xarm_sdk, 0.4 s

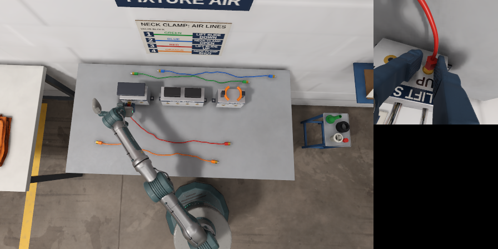R 853 159 53, 44 -17 -88, 36 93 0, 24. Base. Camera 440 -49 1310, 16 -6 -99, -33 -94 0
arm.set_servo_cartesian([852.6, 159.1, 53.5, -179.8, 27.9, 158.9])
arm.set_gripper_position(227)
base.move(0.0, 0.0, 0.0)

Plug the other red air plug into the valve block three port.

arm.set_servo_cartesian([846.7, 164.6, 61.3, -179.7, 27.9, 158.9])
